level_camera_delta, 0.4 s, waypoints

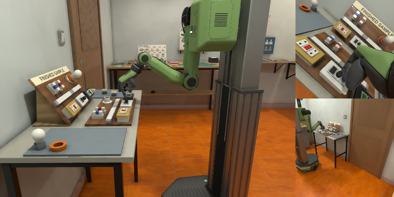R -119 310 1117, 0 100 0, -98 0 -19, 0, tips 21 44 80, 17 51 125, 6 44 75, -10 40 66. Base. Camera 1200, 0 28 96, 100 1 0

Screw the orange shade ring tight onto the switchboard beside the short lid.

R500498499500500500500t500499510i500506502m500500505r500500500 B500500500
